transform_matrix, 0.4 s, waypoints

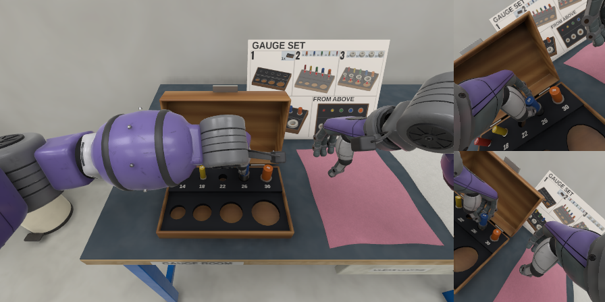R 467 -212 960, 0 0 -100, 99 17 0, 41, tips 15 19 125, 21 75 125, 4 74 126, -12 75 122. L 505 -39 896, 4 -10 -99, -100 8 -5, 8, tips 15 -35 123, 22 -64 126, 4 -52 124, -12 -53 122. Base. Head 0 46. Camera 175 0 1291, 70 0 -72, 0 -100 0
right matrix: -0.168 0.986 0.002 0.467 0.986 0.168 -0.003 -0.212 -0.003 0.002 -1.000 0.960; gripper: 0.041; thumb: 0.015 0.019 0.125; index: 0.021 0.075 0.125; middle: 0.004 0.074 0.126; ring: -0.012 0.075 0.122
left matrix: -0.089 -0.995 0.042 0.505 -0.991 0.084 -0.104 -0.039 0.100 -0.051 -0.994 0.896; gripper: 0.008; thumb: 0.015 -0.035 0.123; index: 0.022 -0.064 0.126; middle: 0.004 -0.052 0.124; ring: -0.012 -0.053 0.122
base: 0.000 0.000 0.000
head: 0.001 0.799

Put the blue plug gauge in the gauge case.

left matrix: -0.089 -0.995 0.043 0.505 -0.991 0.085 -0.104 -0.040 0.100 -0.051 -0.994 0.892; gripper: 0.000; thumb: 0.017 -0.049 0.119; index: 0.020 -0.049 0.121; ring: -0.013 -0.052 0.122
head: 0.001 0.797
